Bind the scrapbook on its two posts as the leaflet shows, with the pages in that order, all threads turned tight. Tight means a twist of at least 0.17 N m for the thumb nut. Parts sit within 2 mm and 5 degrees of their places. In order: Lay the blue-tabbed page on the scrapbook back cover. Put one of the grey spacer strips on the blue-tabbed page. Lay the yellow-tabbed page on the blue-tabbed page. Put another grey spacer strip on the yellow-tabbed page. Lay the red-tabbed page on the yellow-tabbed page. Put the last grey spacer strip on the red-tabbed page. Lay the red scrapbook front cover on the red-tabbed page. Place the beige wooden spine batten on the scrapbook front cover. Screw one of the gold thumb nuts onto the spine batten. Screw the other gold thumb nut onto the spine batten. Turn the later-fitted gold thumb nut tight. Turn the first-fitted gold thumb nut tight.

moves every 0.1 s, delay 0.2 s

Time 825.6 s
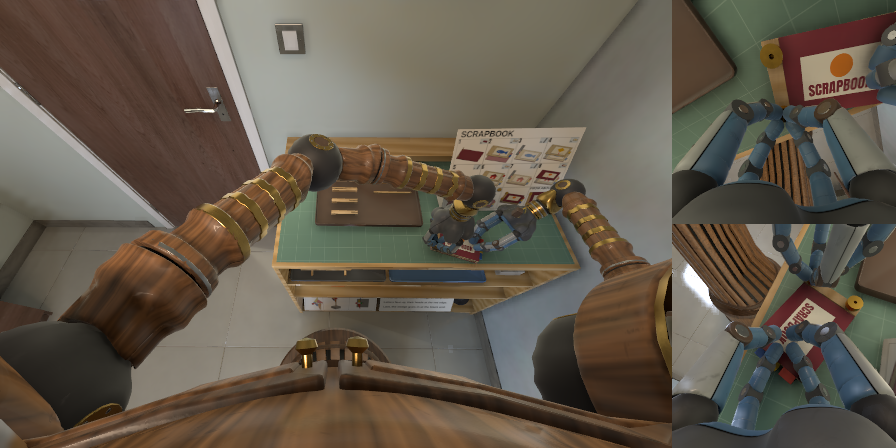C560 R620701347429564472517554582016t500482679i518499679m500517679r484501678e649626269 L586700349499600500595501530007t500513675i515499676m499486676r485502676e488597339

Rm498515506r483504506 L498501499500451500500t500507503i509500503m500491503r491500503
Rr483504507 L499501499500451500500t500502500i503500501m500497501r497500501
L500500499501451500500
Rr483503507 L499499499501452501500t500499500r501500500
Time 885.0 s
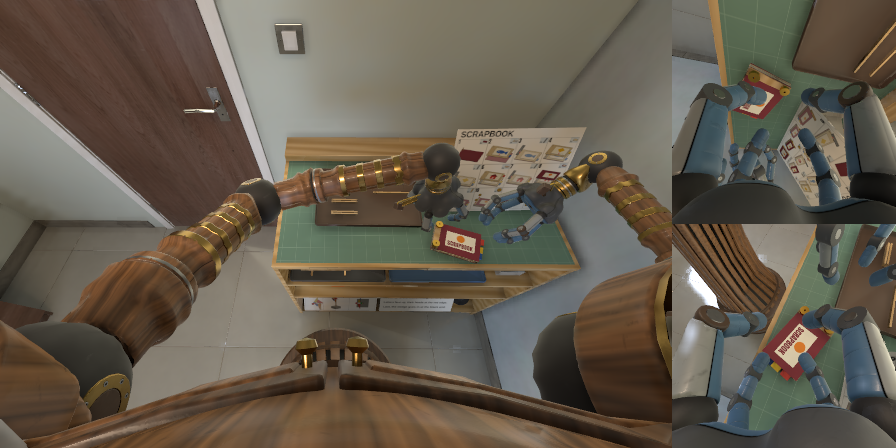C560 R620672347429565472517554583070t500455679i546500679m500545679r455500679e660608264 L574669359537591518418523553070t500545679i545500679m500455679r455500679e444630333

hold
hold
hold
hold
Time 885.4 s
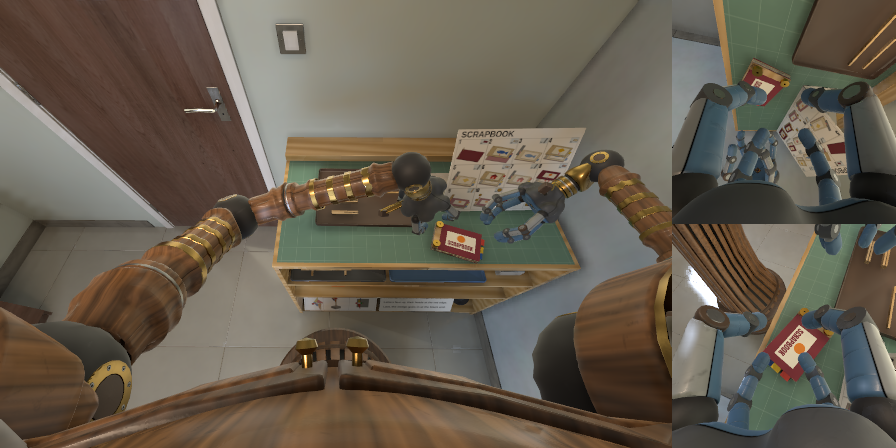C560 R620672347429564472517554582070t500455679i545500679m500545679r455500679e660608264 L571666357545587521421528554070t500545679i545500679m500455679r455500679e439633331

hold
R497498498 L497499499
R497498499 L498499499
hold
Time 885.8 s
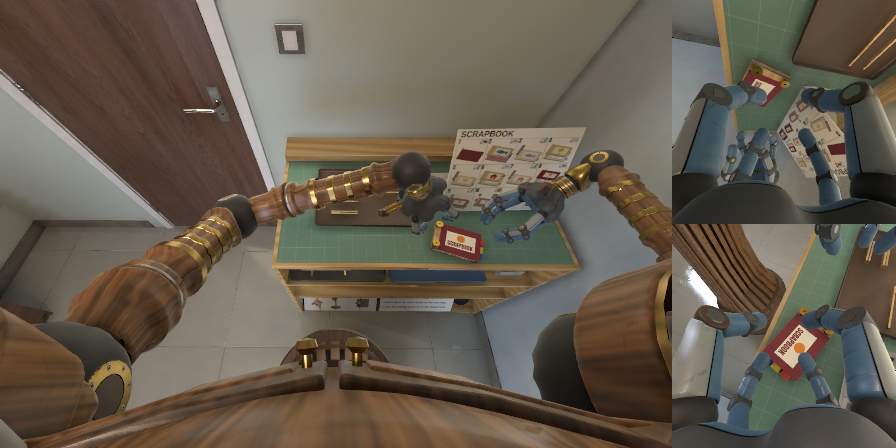C560 R620672347429564472517554582070t500455679i545500679m500545679r455500679e660608264 L571666357545587521420528554070t500545679i545500679m500455679r455500679e439633331

R498499499
hold
hold
hold
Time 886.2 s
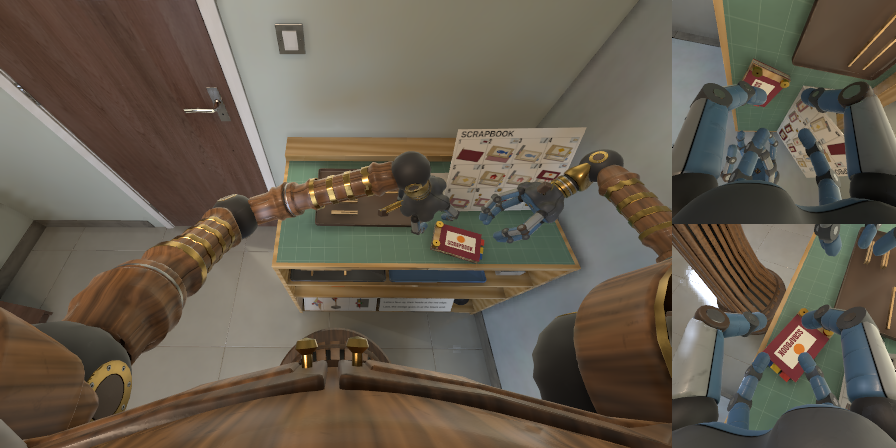C560 R619672347429564472517554582070t500455679i545500679m500545679r455500679e660608264 L570666357545587521420528554070t500545679i545500679m500455679r455500679e439633331

hold
hold
hold
hold
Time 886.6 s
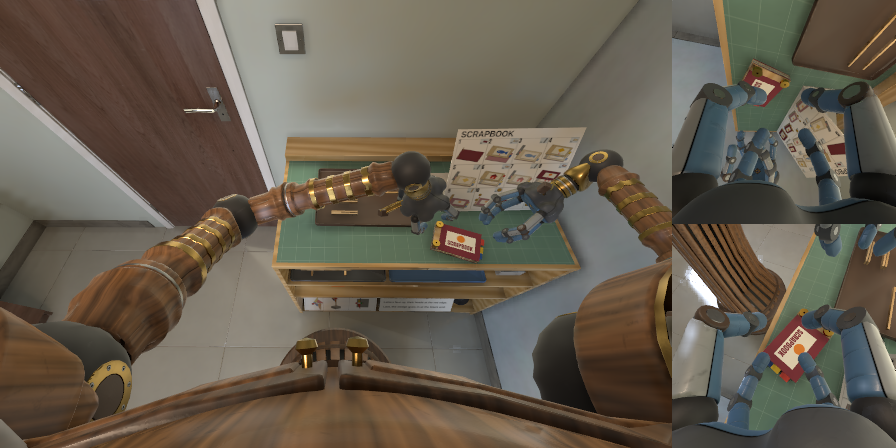C560 R619672347429564472517554582070t500455679i545500679m500545679r455500679e660608264 L570666357545587521420528554070t500545679i545500679m500455679r455500679e439633331

hold
hold
hold
hold
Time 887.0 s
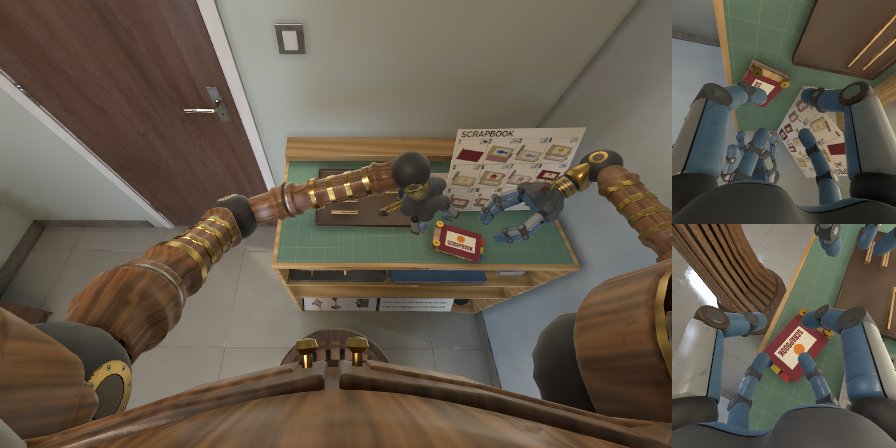C560 R619672347429564472517554582070t500455679i545500679m500545679r455500679e660608264 L570666357545587521420528554070t500545679i545500679m500455679r455500679e439633331

done
